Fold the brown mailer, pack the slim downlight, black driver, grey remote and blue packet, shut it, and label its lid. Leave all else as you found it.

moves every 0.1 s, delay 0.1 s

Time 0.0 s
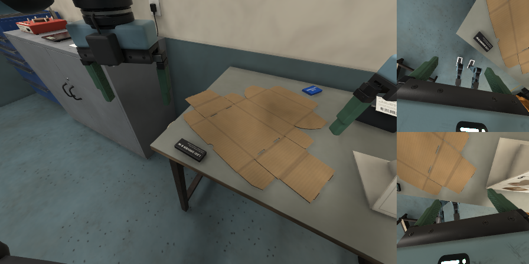C546 R579554298499600501599501488110e620493231 L469546313501600501599500488110e399508286 E507546

hold
B500502496
B500507486
B501513472
B501520458
B502526446
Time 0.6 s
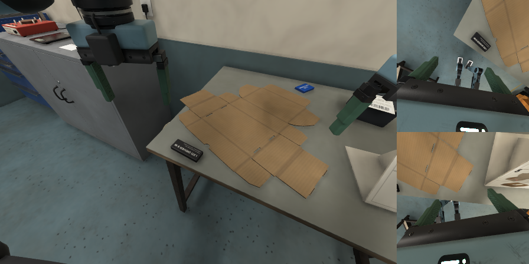C546 R579554298499600500599501488110e620493231 L469546313500600501599500488110e399508286 E507546

B503530437
B503532431
B503534428
B503534427
B503533430
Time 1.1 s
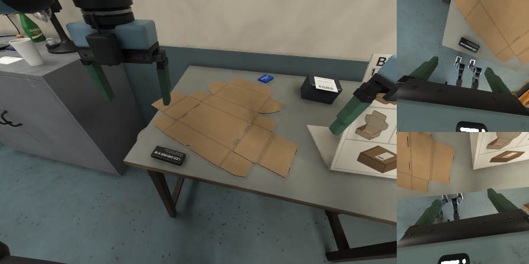C546 R579554298499600501599501488110e620493232 L469546313500600500599500488110e399508286 E507546

B503531435
B502527443
B502521454
B501515467
B501509481
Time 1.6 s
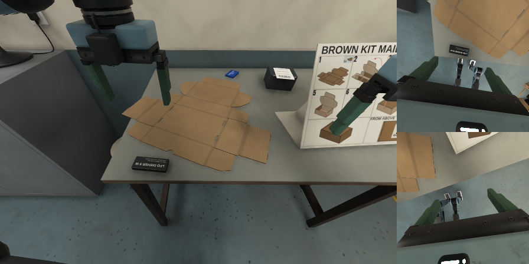C546 R580553298499600501599501489110e620493231 L469546313501600500599500488110e399508286 E507546

hold
hold
hold
hold
hold
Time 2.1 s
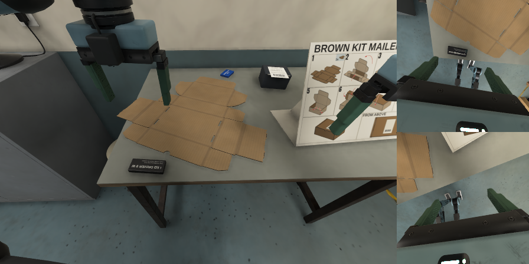C546 R579554298499600501599501488110e620493232 L469546313500600501599500488110e399508286 E507546

hold
R500495500e498493498 L501495499e502512508
R500487499e496483496 L501487499e505523517
R500481500e495476496 L500482500e509524518
R500480501e495476497 L500481500e511517515
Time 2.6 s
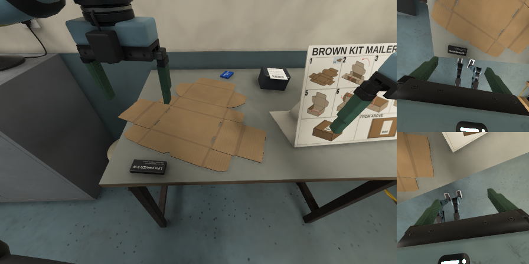C546 R580553299499600501599501489110e619491231 L469545314501600501599499488110e401520292 E507546

R500485500e496482499 L500486501e508507508
R500493500e498491500 L500494501e504501503
Re499497501
R500501500
R500500500
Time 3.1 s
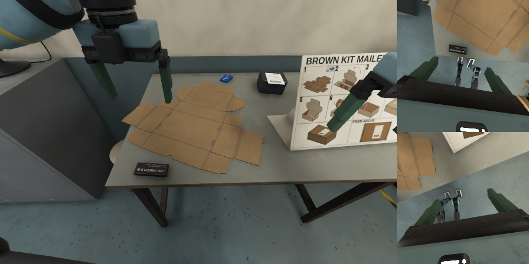C546 R580554300499600500599501489110e618490232 L469546316501600500599499488110e403526296 E507546

hold
hold
E508506
E518514
E522516
hold
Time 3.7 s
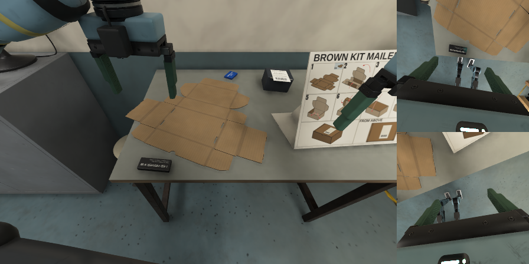C548 R583553296499600501599501483110e618490226 L474545318501600500599499483110e407525301 E510548

hold
hold
hold
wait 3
L495515500504514494460e476504492
L489530499509527487460e453512483
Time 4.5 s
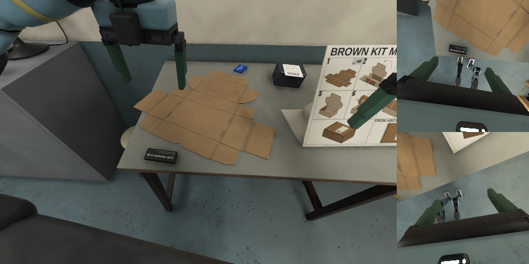C549 R585552294499600501598501480110e618489223 L477545319502600501597499478110e405525303 E511549

L485536498511532484460e447523479
L486535497510532484472e451531478
L488535496510532484500e456539475
L488535496510533484500
L488534495511533485500
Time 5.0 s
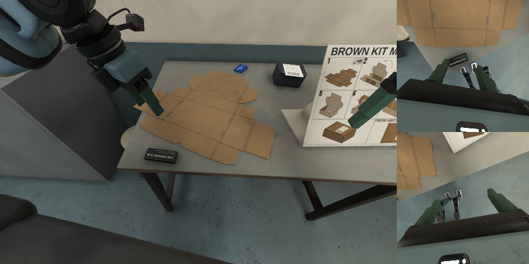C549 R585552294499600501598501480110e618489223 L470564317534594510565484426064e380542290 E511549

L487533495511532485500
L487533494510531484500
L487533494510531485500
L487532494511531485500e484520473
L487531494510530485500e489524478
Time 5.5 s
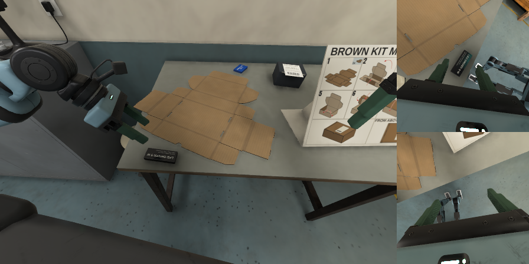C549 R585552294499600501598501480110e618489223 L463582315561579499509492401064e365554272 E511549

L491521495507520490500e495517487
L496508498503508496500e499506496
hold
hold
L511521498
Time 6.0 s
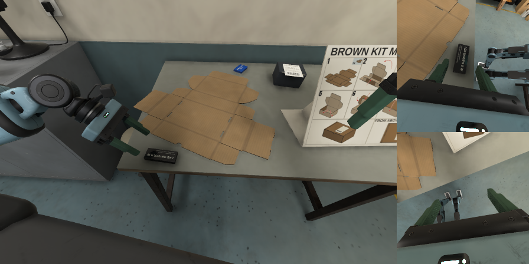C549 R585552294499600501598501480110e618489223 L460589313569572489485500401064e364558269 E511549

L521539497500499500500
L517534497
L505518499
L500511500
L499509500500499501464
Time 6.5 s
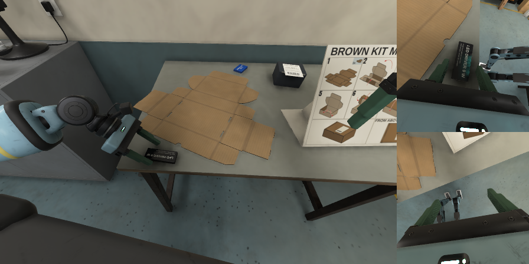C549 R585552294499600501598501480110e618489223 L465602312569572490485500401064e367564271 E511549

L500506500
L500502500500500500500
hold
hold
hold
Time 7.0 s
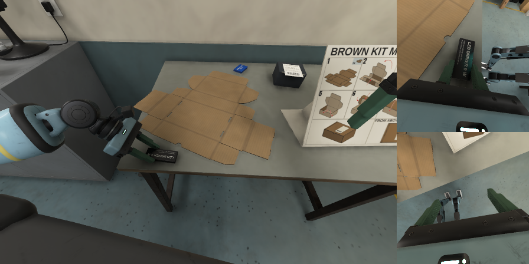C549 R585552294499600501598501480110e618489223 L465604313569572491486501401039e367565271 E511549

L500499500
L500484509499499500500
L500470522500496500500
L499476540500487500500e507494513
L499491555500477500500e509498513
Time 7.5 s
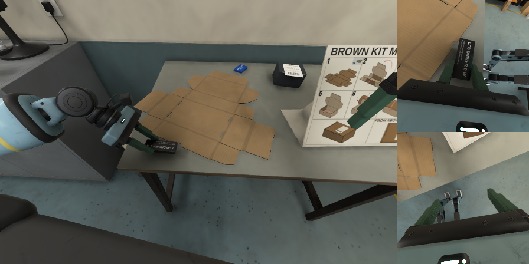C549 R585552294499600501598501480110e618489223 L465595322569572496495500400039e369563274 E511549

L498499563501472500500e511501514
L497500564501471500500
L496500563501471500500
L496500562501472500500
L495500562501472500500
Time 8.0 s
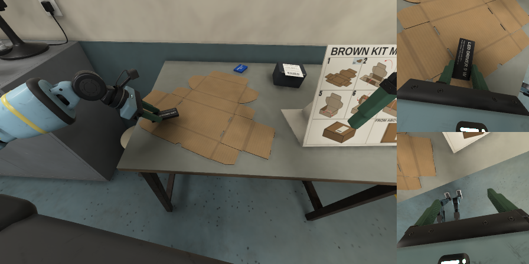C549 R585552294500600501598501480110e618489223 L463595355562572531544500410039e376565283 E511549

L495500563500471501500
L495499563501471501500e529500524
L494500562501471500500e532498525
L494500561501471500500
L493500560501471501500
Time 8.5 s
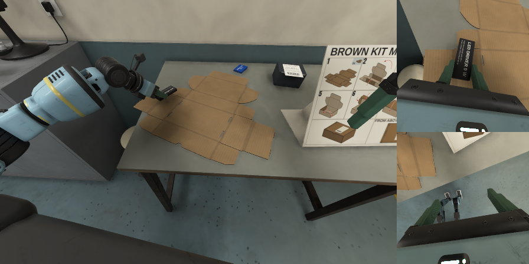C549 R585552294500600501598501480110e618489223 L461595388539572557583499445039e393565296 E511549

L493499558501472501500
L494499555501474501500
L496504545501481501500
L497511535501491500500
L497514528501496500500
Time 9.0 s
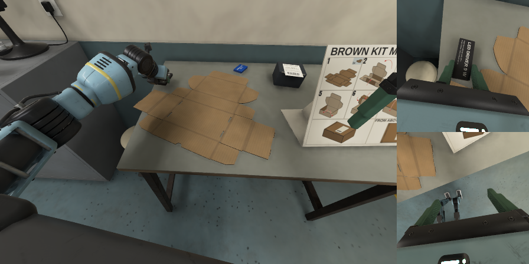C549 R585552294500600501598501480110e617489223 L458597414515572567598500479039e419562307 E511549

L498513516
L500510506
L500510501
L501509500
L500506500
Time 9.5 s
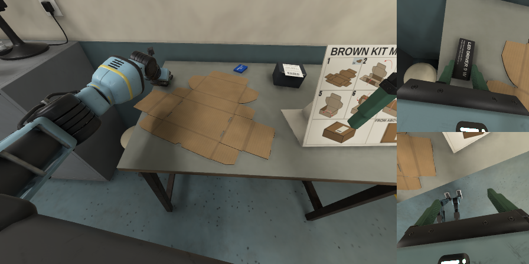C549 R585552294499600501598501480110e618489223 L458603419513572568598500481039e427562308 E511549

hold
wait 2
R501500500
R503499499500501500500
R507498498501502500500
R511498497502504499500
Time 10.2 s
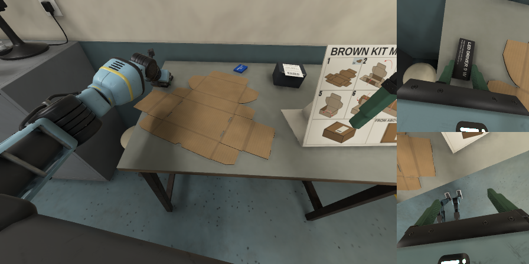C549 R587552293499600501598501479110e618490222 L458603419514572568598500481039e427562308 E511549

R515497496502505499500
R518496495502505500500e504500486
R520496494502506500500
R523495492502508499500
R525496490503509499500e508505479
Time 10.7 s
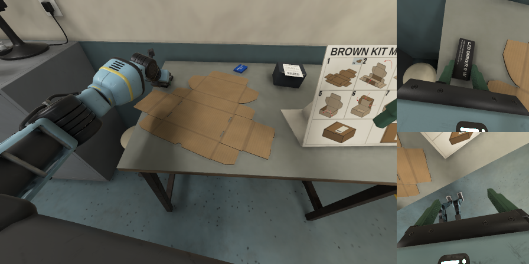C549 R597550290501600505595501468110e622491214 L458603419514572568598500481039e427562308 E511549

R527497489503509500500e508506476
R528498487503509501500e509509475
R529500485503510501500e510511474
R528502484503511501500e511514474
R527504484503511502500e511517475
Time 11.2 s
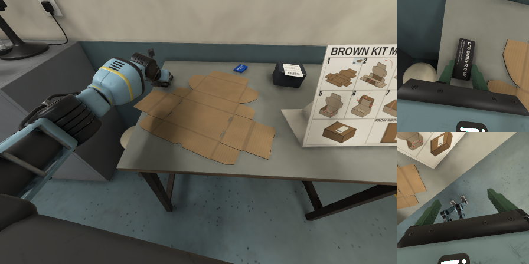C549 R612549283501599511587505451110e627496201 L458603419514572568598500481039e427562308 E511549

R526507484503510503500e511519475
R524509484503510504500e511522476
R521512485503509504500e511525478
R517515487502508504500
R513518489502508505500
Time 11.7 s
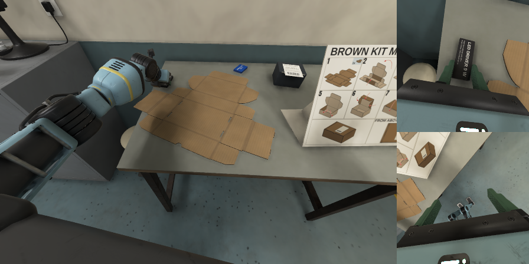C549 R624555274495598517577514437110e633509188 L458603419514572568598500481039e427562308 E511549

R510520492502507506500e511533488
R505522495502505506500e510534492
R501523499501504506500e509533497
R496522503501503505500e509535502
R492522506501501505500e508534506
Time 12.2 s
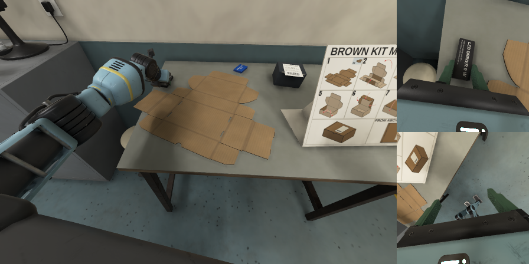C549 R626567272486597521568525431110e638527185 L458603419514572568598500481039e427562308 E511549

R488522508500500505500e507532511
R485521511499500504500e507531516
R482519515499499503500
R479516517499497502500
R477513518500496501500e503521527
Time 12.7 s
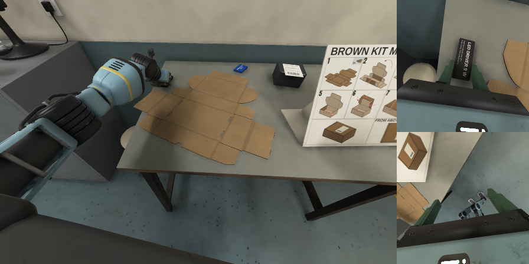C549 R618577279479596520567529432110e641544195 L458603419514572568598500481039e427562308 E511549

R475510519500495499500e502514526
R474507520500495498500e500510530
R474505519500494497500e499508531
R475502518500494496500e498503530
R475500518501494495500e497500530
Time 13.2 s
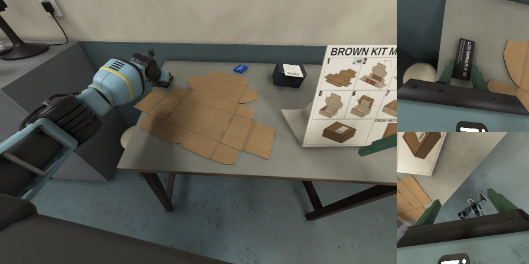C549 R604581289481597517575525439110e641549211 L458603419514572568598500481039e427562308 E511549

R476498517501494494500e496497529
R478497515501495493500e495495528
R480496514501495493500e494491527
R482495513502495492500e494490525
R484494512502496492500e494489522
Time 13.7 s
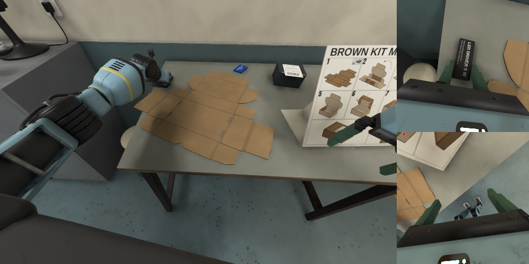C549 R592579297492598518583516447110e638546226 L458603419513572568598500481039e427562308 E511549

R486494510502497492500e493489521
R488493509502497493500e493487518
R490494508502497493500e494488515
R491494507502497493500e493488515
R493495505501498494500e495490511
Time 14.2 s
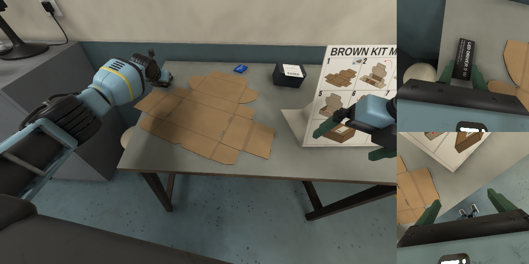C549 R586576302505598521588506453110e634539235 L458603419513572568598500481039e427562308 E511549

R494495505501499495500e495491510
R496496504501499496500e497491507
R497497503501499497500
R498498502501499498500
R499499501
